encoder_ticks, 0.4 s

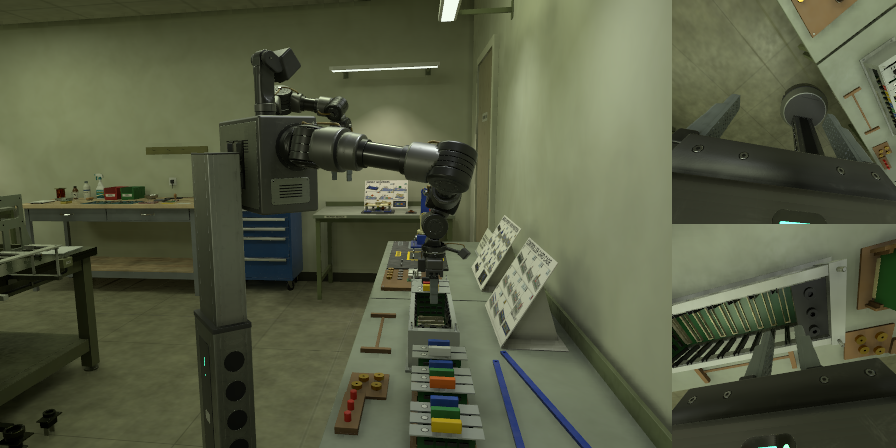R joints 78 61 -107 118 -67 -18 3, 383 -387 177, 0 0 -100, -63 -78 0, 28. L joints 132 40 -130 100 -74 28 143, 520 361 478, 0 0 -100, 0 -100 0, 110. Torso joints 921. Base. Camera -549 -1491 605, 48 86 -15, 87 -49 -2
2935,2736,827,3389,1281,1843,2085,28,3547,2502,571,3189,1204,2372,3679,110,921,0,0,2048

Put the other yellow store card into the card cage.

2898,2934,829,3419,1331,1838,1903,28,3548,2501,570,3189,1203,2373,3679,110,920,0,0,2048
